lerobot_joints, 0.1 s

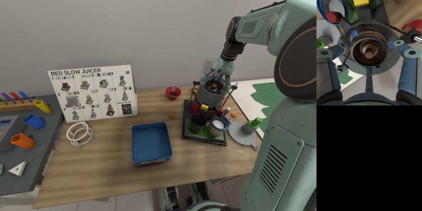R joints 17 15 85 4 69 -31, 478 -143 229, 1 0 -100, 98 21 1, 94, tips 0 -55 146, 48 27 146, -48 28 146. Torso joints 160. Base. Head -8 51. Camera 56 199 644, 62 -9 -78, -14 -99 0
{"j1.pos": 17.3, "j2.pos": 15.0, "j3.pos": 84.8, "j4.pos": 3.7, "j5.pos": 69.1, "j6.pos": -30.7, "grip.pos": 66, "thumb_x.pos": 0.0, "thumb_y.pos": -55.0, "thumb_z.pos": 146.2, "index_x.pos": 47.7, "index_y.pos": 27.4, "index_z.pos": 146.3, "middle_x.pos": -47.6, "middle_y.pos": 27.6, "middle_z.pos": 146.4, "t1.pos": 159.7, "forward.pos": 0.0, "left.pos": 0.0, "turn_left.pos": 0.0, "pan.pos": -8.0, "tilt.pos": 51.0}

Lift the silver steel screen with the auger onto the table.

{"j1.pos": 17.3, "j2.pos": 15.0, "j3.pos": 84.8, "j4.pos": 3.7, "j5.pos": 69.1, "j6.pos": -30.7, "grip.pos": 59, "thumb_x.pos": 0.0, "thumb_y.pos": -50.0, "thumb_z.pos": 146.2, "index_x.pos": 43.2, "index_y.pos": 25.4, "index_z.pos": 146.3, "middle_x.pos": -44.1, "middle_y.pos": 25.6, "middle_z.pos": 146.4, "t1.pos": 159.7, "forward.pos": -0.2, "left.pos": -0.1, "turn_left.pos": 0.0, "pan.pos": -7.8, "tilt.pos": 51.0}
